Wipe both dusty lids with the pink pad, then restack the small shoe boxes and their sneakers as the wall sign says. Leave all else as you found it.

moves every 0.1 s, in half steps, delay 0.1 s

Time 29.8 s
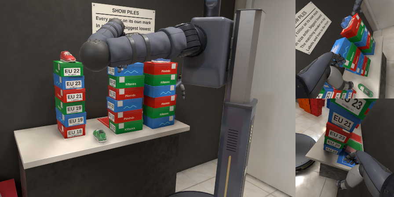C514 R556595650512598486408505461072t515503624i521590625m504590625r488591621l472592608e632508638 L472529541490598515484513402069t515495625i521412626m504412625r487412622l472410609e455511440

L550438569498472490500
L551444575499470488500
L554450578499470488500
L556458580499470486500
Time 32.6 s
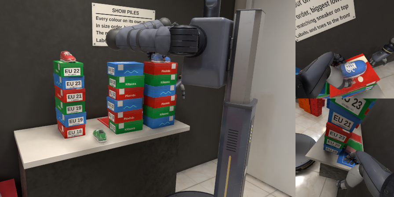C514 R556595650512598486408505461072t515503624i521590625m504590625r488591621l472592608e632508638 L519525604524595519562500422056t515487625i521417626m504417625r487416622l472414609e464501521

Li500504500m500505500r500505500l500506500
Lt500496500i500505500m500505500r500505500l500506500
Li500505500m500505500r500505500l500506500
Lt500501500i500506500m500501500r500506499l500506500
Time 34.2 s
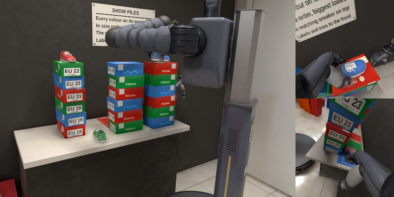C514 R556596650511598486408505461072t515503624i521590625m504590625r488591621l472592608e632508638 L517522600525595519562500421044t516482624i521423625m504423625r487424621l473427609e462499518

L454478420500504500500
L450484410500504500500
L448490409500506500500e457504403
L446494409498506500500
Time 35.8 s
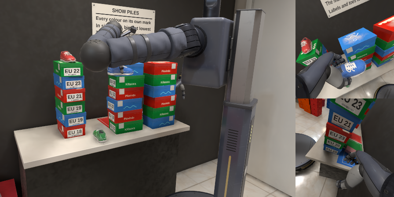C514 R556595650512598486408505461072t515503624i521590625m504590625r488591621l472592608e632508638 L462540535527595517553500415044t515482624i521424625m504423625r487424621l472426609e462513428

L431574472
L433576475498502500500
L434578479
L435580481500500502500
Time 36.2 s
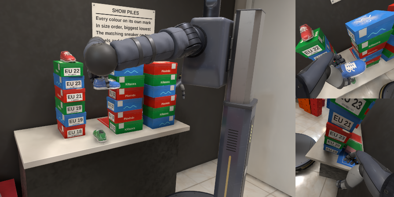C514 R556595650512598486408505461072t515503624i521590625m504590625r488591621l472592608e632508638 L446557529527595515552499414044t515482624i521424625m504423625r487424621l472426609e466516423

L437580483
L437580485
L438584487
L440586488500498500500
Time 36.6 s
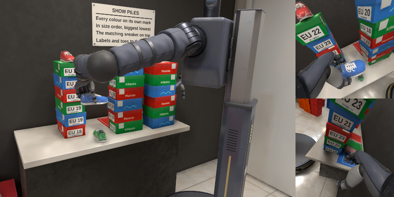C514 R556595650512598486408505461072t515503624i521590625m504590625r488591621l472592608e632508638 L430578526527595516552500415044t515482624i521424625m504423625r487424621l472426609e466523426

L445586489
L446588489e494534530
L452590486500498502500e497536531
L457592483e501540533
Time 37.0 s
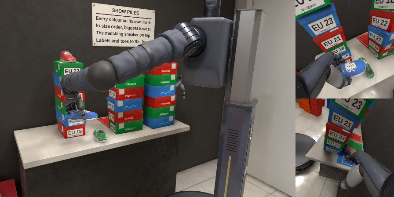C514 R556595650512598486408505461072t515503624i521590625m504590625r488591621l472592608e632508638 L419599523527595516553500415044t515482624i521424625m504423625r487424621l472426609e465531433

L471596480500498502500t500486498i499508499l501501500
L485594477498496502500
L498576480
L507552486500498500500
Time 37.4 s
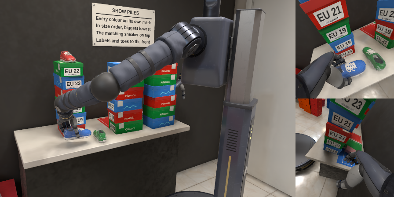C514 R556595650512598486408505461072t515503624i521590625m504590625r488591621l472592608e632508638 L416617518526595517554500416044t515482624i520424625m504423625r487424621l472427609e467540438

L507526494
L502506500
hold
hold
hold
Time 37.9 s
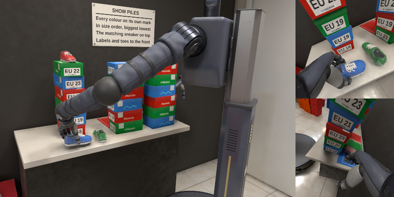C514 R556595650512598486408505461072t515503624i521590625m504590625r488591621l472592608e632508638 L417619518526595517555500416044t515482624i520424625m504423625r487424621l472427609e468542438

L500508500
L500516500t500489498i500506499m501503499
L500516500t500496500i500502500m500501500r500501500
L500510500t500501500i500499500m500499500r500499500l500499500
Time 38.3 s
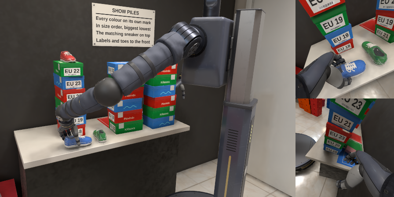C514 R556595650512598486408505461072t515503624i521590625m504590625r488591621l472592608e632508638 L417622518526595517555500416045t515483624i521424625m504423625r487424621l473427609e468543440

L500506500t500502500i500498500m500498500r500497500l500497500
Lt500503500i500496500m500496500r500496500l500496500
Lt500504500i500496500m500495500r500495500l500495500
Lt500510500i500490500m500490500r500490500l500485500
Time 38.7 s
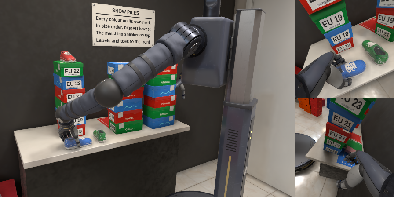C514 R556595650512598486408505461072t515503624i521590625m504590625r488591621l472592608e632508638 L417623518526595517555500416052t515486625i521420625m504419625r487420621l472423609e468544440

Li500492500m500492500
Lm500495500
hold
R487504497498500500500 L502486500
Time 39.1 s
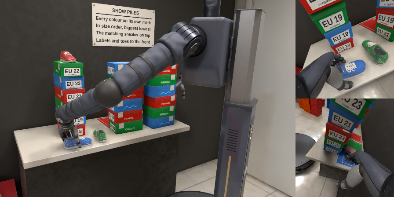C514 R556595650512598486408505461072t515503624i521590625m504590625r488591621l472592608e632508638 L417623518526595517555500416068t515494625i521412625m504412625r487412621l473410609e468544440

R465508491494502499500 L502462500
R442514486489500498500 L498434492499506504500
R421520482485500499500 L496412480498514509500e489448459
R406524481485500497500 L491408469498520511500e493446459
